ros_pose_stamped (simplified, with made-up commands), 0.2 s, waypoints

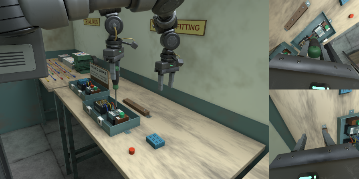R 617 -149 982, 0 0 -100, -100 -7 0, 54. L 407 -51 1040, 1 0 -100, -76 -65 -1, 34. Camera 73 -736 1272, 50 78 -36, 85 -53 2
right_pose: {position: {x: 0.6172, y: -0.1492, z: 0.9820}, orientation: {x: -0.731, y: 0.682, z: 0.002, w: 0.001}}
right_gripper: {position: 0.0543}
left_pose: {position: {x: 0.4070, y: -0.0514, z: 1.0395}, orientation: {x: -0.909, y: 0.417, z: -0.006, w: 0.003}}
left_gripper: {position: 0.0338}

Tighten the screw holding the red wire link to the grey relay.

right_pose: {position: {x: 0.6181, y: -0.1493, z: 0.9818}, orientation: {x: -0.731, y: 0.682, z: 0.006, w: 0.007}}
left_pose: {position: {x: 0.4069, y: -0.0510, z: 1.0334}, orientation: {x: -0.695, y: 0.719, z: -0.003, w: 0.000}}
left_gripper: {position: 0.0005}
